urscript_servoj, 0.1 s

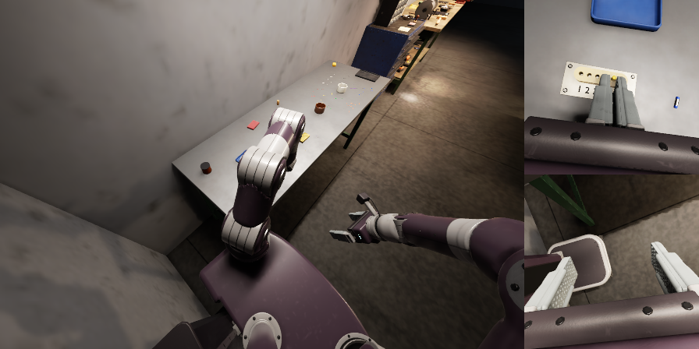R joints -21 5 30 117 57 27 65, 340 13 169, 4 43 -90, 99 -10 0, 94. L joints 23 37 40 90 -92 38 -20, 370 470 24, -7 64 -76, 99 10 0, 7. Torso joints 751. Camera -9 54 767, 39 43 -82, 74 -68 0
servoj([-0.3708, 0.0799, 0.5268, 2.0469, 0.9992, 0.4793, 1.1425]) # right
rq_move(0) # right
servoj([0.4012, 0.6481, 0.7051, 1.5661, -1.5995, 0.6658, -0.3488]) # left
rq_move(236) # left
set_torso([0.751])

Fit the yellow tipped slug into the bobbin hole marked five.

servoj([0.4031, 0.6494, 0.7045, 1.5636, -1.6023, 0.6640, -0.3497]) # left
rq_move(217) # left
